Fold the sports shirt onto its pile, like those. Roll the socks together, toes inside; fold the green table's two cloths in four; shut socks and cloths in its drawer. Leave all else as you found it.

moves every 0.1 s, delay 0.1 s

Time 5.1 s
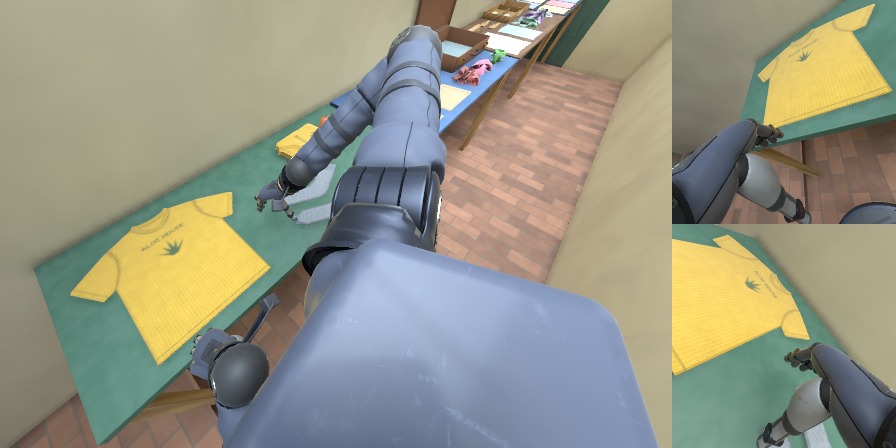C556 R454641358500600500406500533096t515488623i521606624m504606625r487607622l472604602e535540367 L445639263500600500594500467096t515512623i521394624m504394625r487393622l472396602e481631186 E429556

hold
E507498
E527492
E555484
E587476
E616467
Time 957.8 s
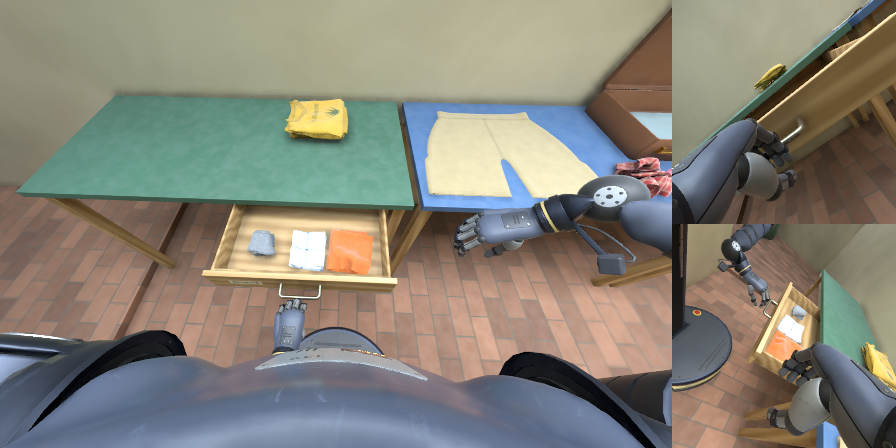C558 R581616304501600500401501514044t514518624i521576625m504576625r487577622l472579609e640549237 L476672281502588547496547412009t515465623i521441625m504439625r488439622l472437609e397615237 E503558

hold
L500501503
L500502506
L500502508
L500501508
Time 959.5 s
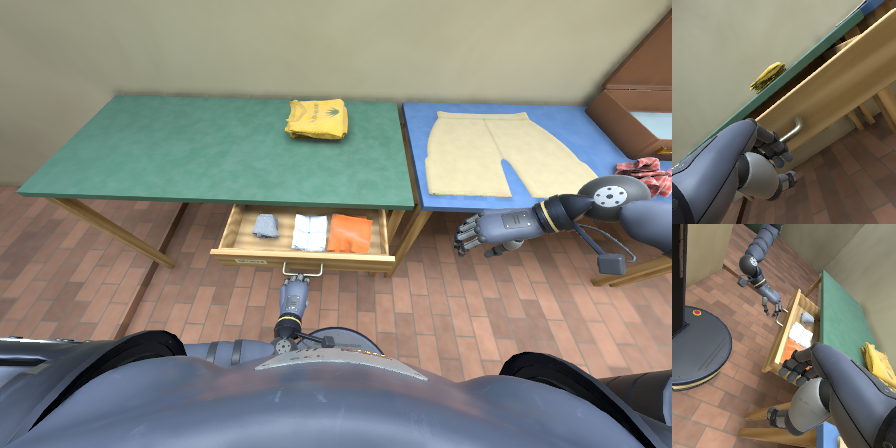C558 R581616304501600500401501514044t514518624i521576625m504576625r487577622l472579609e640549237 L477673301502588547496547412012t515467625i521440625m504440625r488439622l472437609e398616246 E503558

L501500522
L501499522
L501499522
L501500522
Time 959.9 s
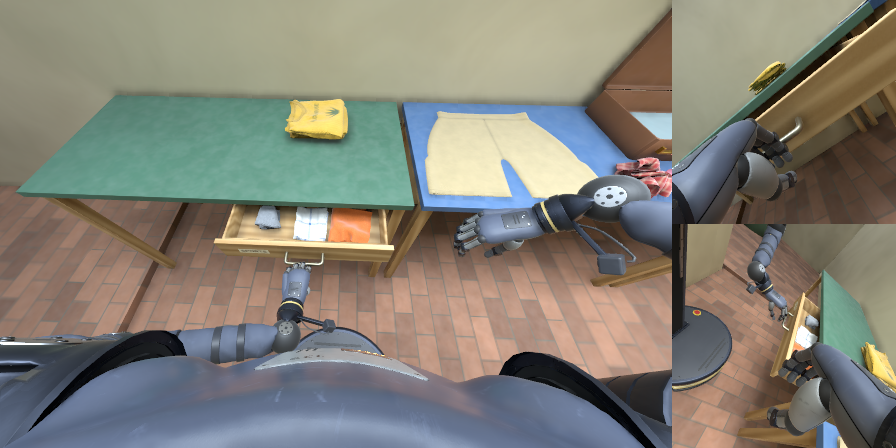C558 R581616304501600500401501514044t514518624i521576625m504576625r487577622l472579609e640549237 L478673310502588547496547412012t515467625i521440625m504440625r488439622l472437609e400616251 E503558

L501500522
L501500522
L501500522e503499514
L501500522m501496501
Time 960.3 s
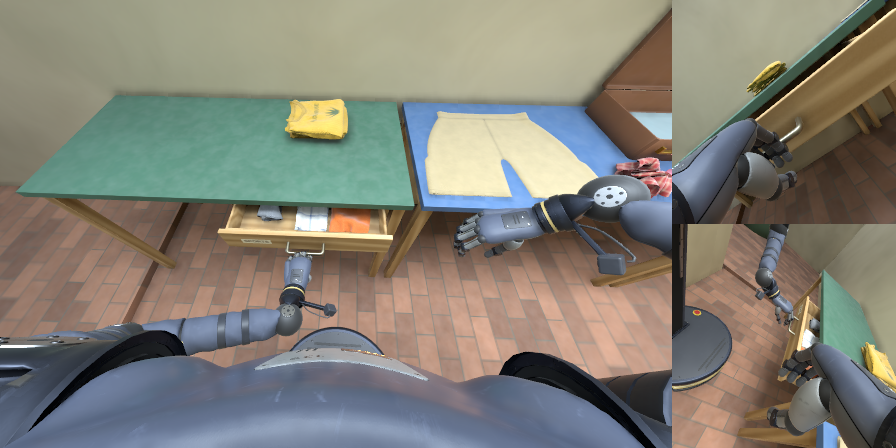C558 R581616304501600500401501514044t514518624i521576625m504576625r487577622l472579609e640549237 L478673319502588547496547412012t515467625i521440625m504440625r488439622l472437609e401616255 E503558

L501500522
L501500521
L501499521m500497501
L502500521
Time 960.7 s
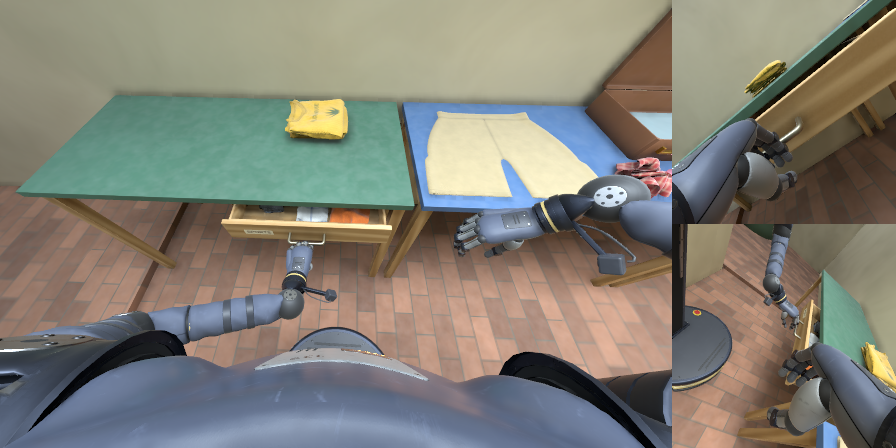C558 R581616304501600500401501514044t514518624i521576625m504576625r487577622l472579609e640549237 L478673328502588547496547412012t515467625i521440625m505439625r488439622l472437609e403616260 E503558

L502500522
L501500522e504499513
L501500518e503498512
L501500512
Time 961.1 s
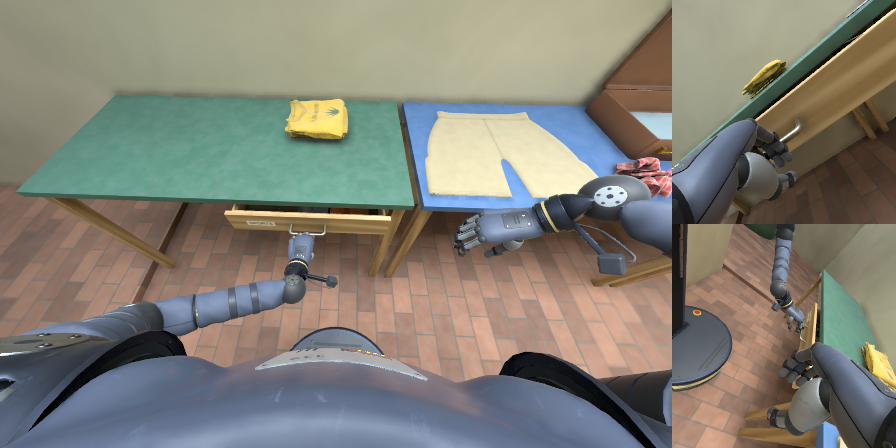C558 R581616304501600500401501514044t514518624i521576625m504576625r487577622l472579609e640549237 L479673337502588547496547412012t515467625i521440625m504439625r488439622l472437609e405616265 E503558

L500499509m499497501
L500500509
L500500509m499497501
L500500509
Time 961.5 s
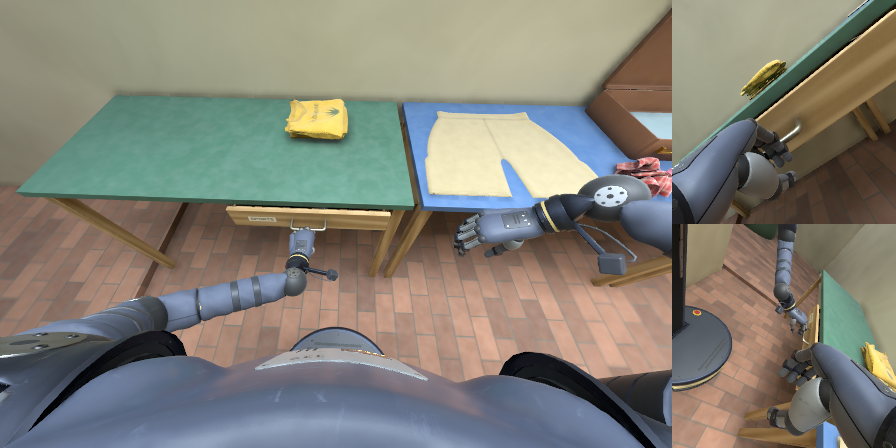C558 R581616304501600500401501514044t514518624i521576625m504576625r487577622l472579609e640549237 L479673341502588547495547412012t515467625i521440625m504439625r488439622l472437609e406615267 E503558

L500500509
L500500510
Lm500498501
Lm501500500
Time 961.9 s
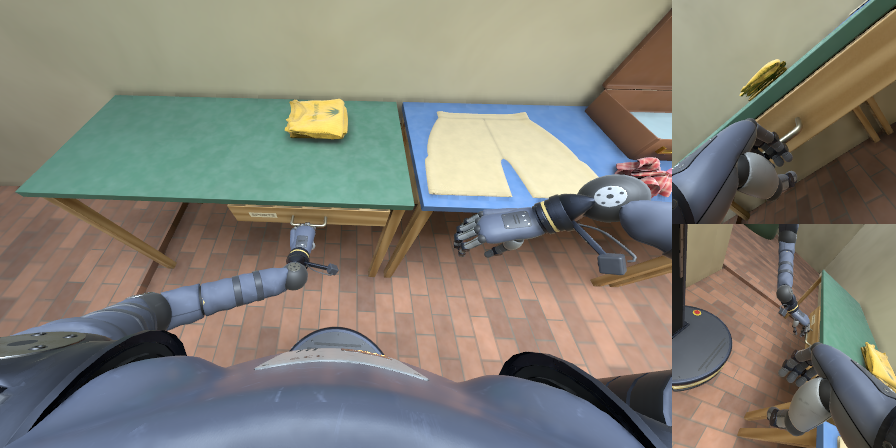C558 R581616304501600500401501514044t514518624i521576625m504576625r487577622l472579609e640549237 L479673345502588547495547412014t515467625i521440625m503437626r488439622l472437609e407615269 E503558

Lm501502499
Lm500503499
hold
hold
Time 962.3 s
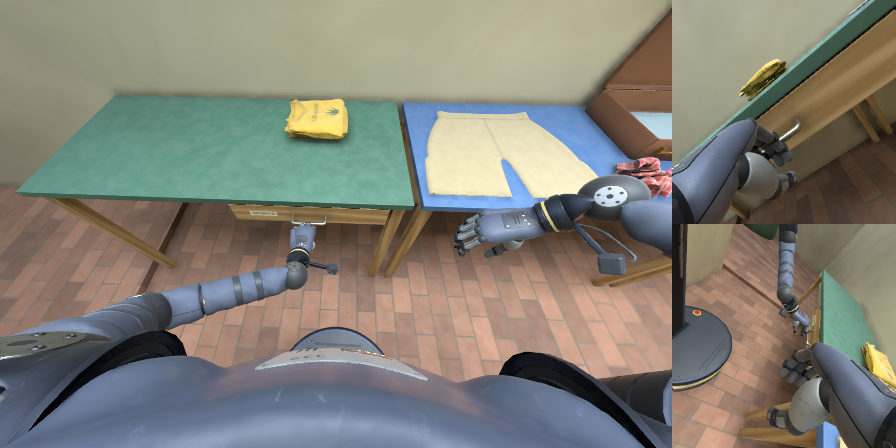C558 R581616304501600500401501514044t514518624i521576625m504576625r487577622l472579609e640549237 L479673345502588547495547412013t515467625i521440625m504439626r488439622l472437609e407615269 E503558

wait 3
L500500501
hold
L500500501
L500500501
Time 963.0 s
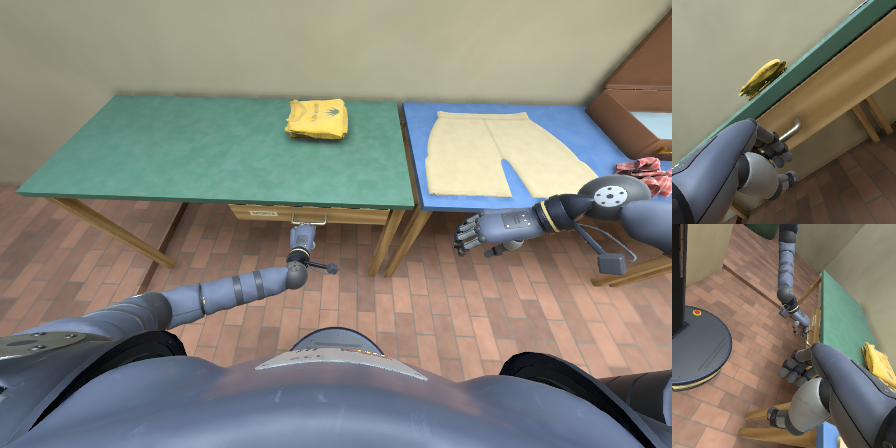C558 R581616304501600500401501514044t514518624i521576625m504576625r487577622l472579609e640549237 L479673345502588547495547412012t515467625i521440625m504440625r488439622l472437609e407615269 E503558

L500500502
L500500503
L500500503
L500500503
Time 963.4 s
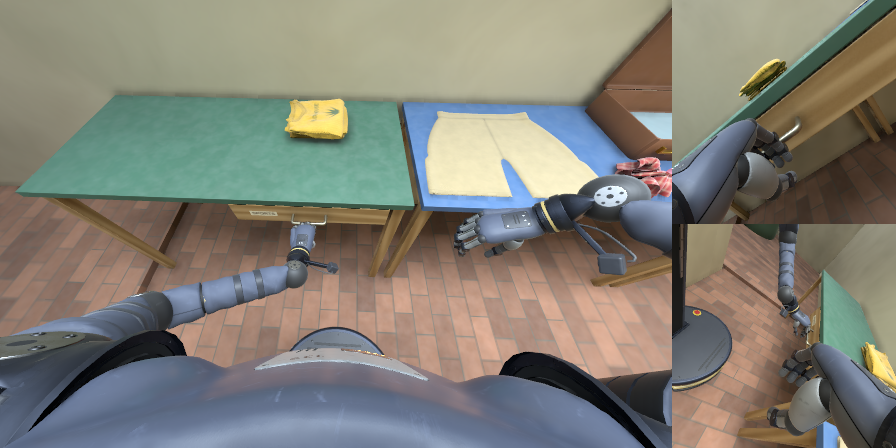C558 R581616304501600500401501514044t514518624i521576625m504576625r487577622l472579609e640549237 L479673346502588547495547412012t515467625i521440625m504440625r488439622l472437609e407615269 E503558

hold
L500499501
hold
hold
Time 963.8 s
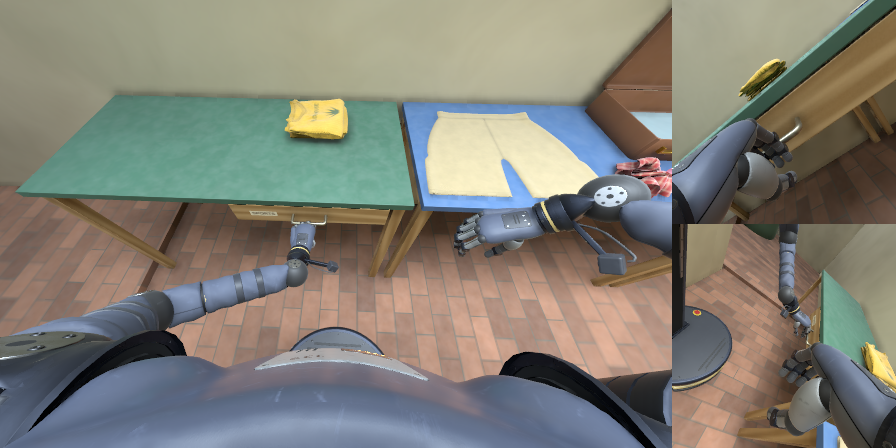C558 R581616304501600500401501514044t514518624i521576625m504576625r487577622l472579609e640549237 L479673347502588547495547412012t515467625i521440625m504440625r488439622l472437609e407615270 E503558

hold
Rt501498500i500501500m500502500r500501500l500502500 L498498491t500502500i500498500m500498500r500498500l500498500
Rt501497500i500503500m500503500r500503500l500503500 L496495482t500504500i500496500m500496500r500496500l500496500
L495494478e489497491
Rt500496500i500503500m500503500r500503500l500503500 L496494479t500503500i500497500m500497500r500497500l500497500e489496493
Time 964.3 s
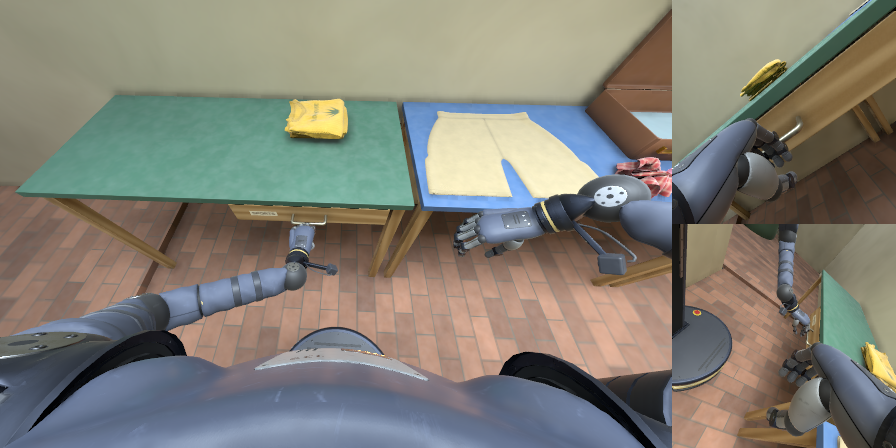C558 R581616304501600500401501514046t515516624i521577625m504578625r487578622l472580609e640549236 L478672343502588547495547412015t515468625i521438625m504438625r488437622l472435609e406615268 E503558

Ri500503500r500503500 L494493483498501500500t500504500i500496500m500495500r500496500l500496500
Rt500496500i500503500m501503500r500503500l500503500 L492490487497502500500m500497500
Rt500497500i500503500m501503500r500503500l500503500 L489488489497502500500t500507500i500494500m500494500r500494500l500494500
Rt500497500i500503500m500504500r500503500l500503500 L489488488497503500500t500503500i500497500m500497500r500497500l500497500
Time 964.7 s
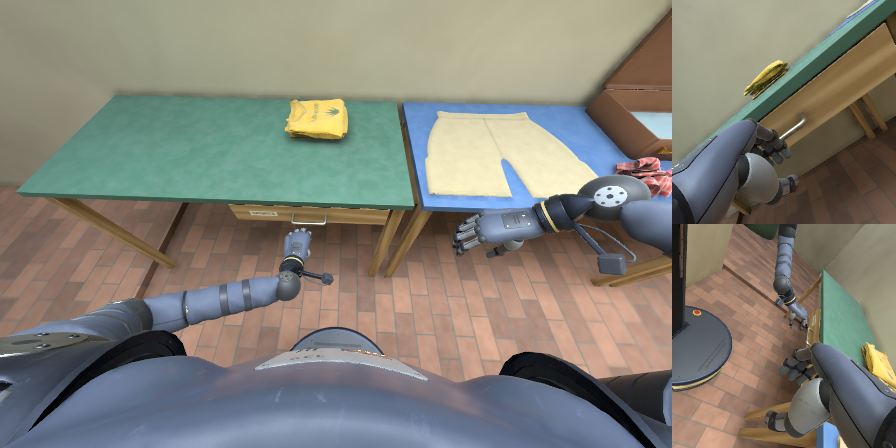C558 R581616304501600500401501514053t515513624i521581625m504581625r487582622l472584609e640549237 L476669336503589545494545411025t515473625i521433625m504433625r488433622l472431609e400613265 E503558

Rt500497500i500503500r500503500 L490488489496503501500t500507500i500493500m500493500r500493500l500493500
Rt500497500i499504500m500503500r500504500l500503500 L491488489496503501500t500503500i500497500m500497500r500497500l500497500
Rt500497500m500503500l501501500 L490488489497502501500t500508500i500492500m500492500r500492500l500492500
Rt500496500i500503500m500503500r500503500l500503500 L490489489497502500500t500503500i500498500m500498500r500498500l501498500
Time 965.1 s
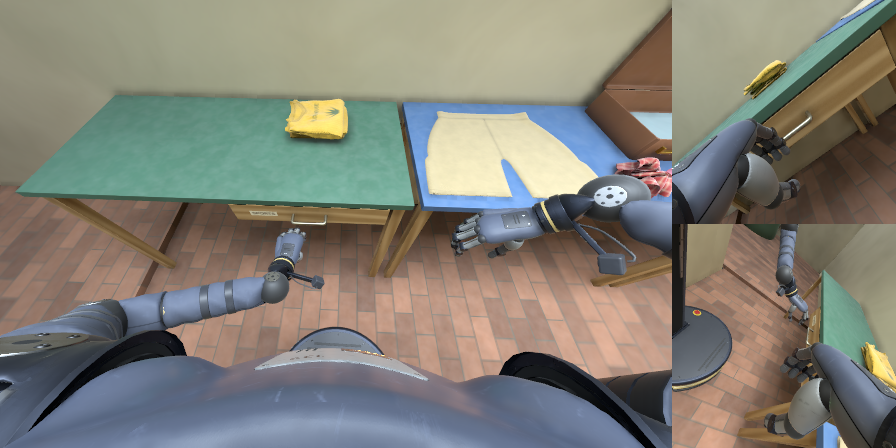C558 R581616304501600500401501514061t515509624i521585625m504585625r487585622l472587609e640549237 L472664331504591540490541409037t515479625i521427625m504427625r488426622l472424609e393608264 E503558

Rt500496500i500503500m500503500r500503500l500503499 L490488489496503500500t500509500i500492500m500492500r500492500l501494500
Rt500496500i500504500m500504500r500504500l500504499 L490488489496503501500t500503500i500498500m500498500r500498500l500498500
Rt500497500 L490488489497503501500t500509500i500491500m500491500r500491500l500493500
Rt500496500i500504500m500504500r500504500l500505498 L490489489497502500500t500502500i500498500m500498500r500498500l500497500
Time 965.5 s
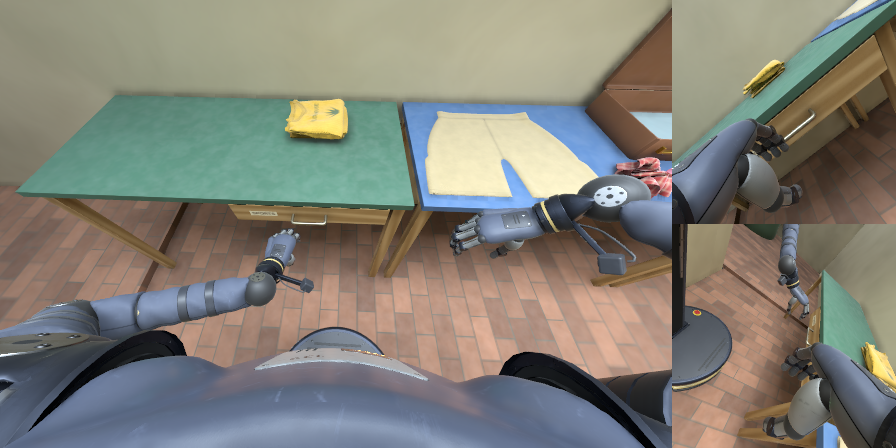C558 R581616304501600500401501514069t515505625i521589625m504589625r487589622l473590609e640549237 L467659326505593535486536408050t515486625i521421625m504420626r488420622l473419609e387602262 E503558

Rm500503500 L490489489497502500500t500509500i500491500m500491500r500491500l500491499
Rt500496500i500504500m500504500r500504500l500504498 L490488488496503500500t500503500i500497500m500497500r500497500l500497500
Rt500497500 L490488488496503501500t500510500i500490500m500490500r500490500l500494499
Rt500496500i500504500m500504500r500504500l499505498 L489488489497502501500t500504500i500497500m501496500r500496500
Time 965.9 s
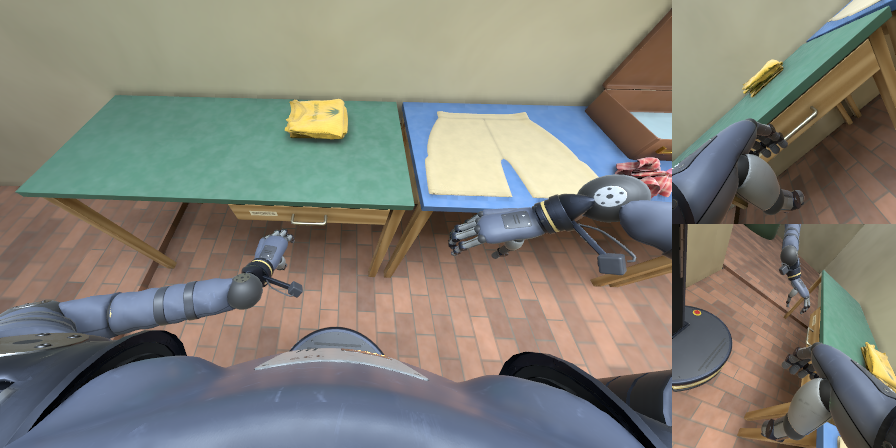C558 R581616304501600500401501514077t515501625i521593626m504593625r487593622l473593608e640549237 L463654320506595531483531407064t515493625i521413626m503413626r488413622l472411609e380595260 E503558

L489488489497502501500t500509500i500491500m501491500r500491500l500492497
L491489490497503500500
L495493494498502500500
hold
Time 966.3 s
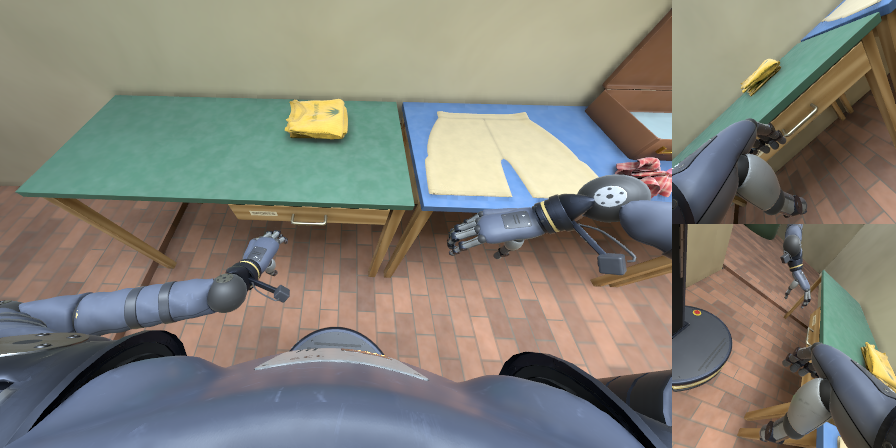C558 R581616304501600500401501514085t515497625i521597626m504596625r487597622l472597606e640549237 L459649316506596526479527406081t514501625i521405626m504405626r488404622l472404607e375588258 E503558

hold
hold
hold
hold
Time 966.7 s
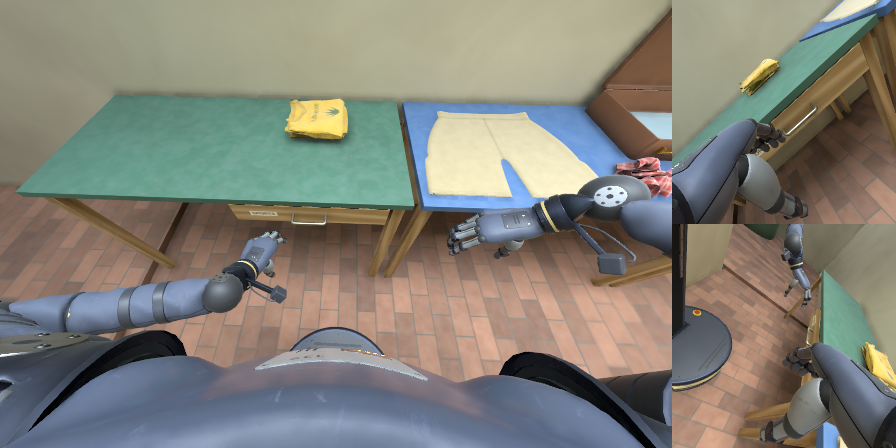C558 R581616304501600500401501514085t515497625i521597626m504597625r487597622l472597606e640549237 L458648315506597525478526406084t514503625i521404626m504404626r488403622l472403606e375587258 E503558

hold
hold
hold
hold
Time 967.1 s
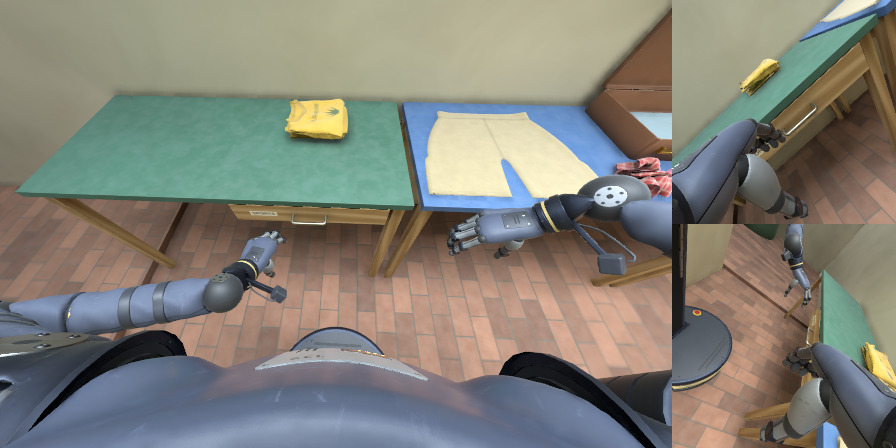C558 R581616304501600500401501514085t515497625i521597626m504597625r487597622l472597606e640549237 L459648315506597525478526406084t514503625i521404626m504404626r488403622l472403606e375587258 E503558

done
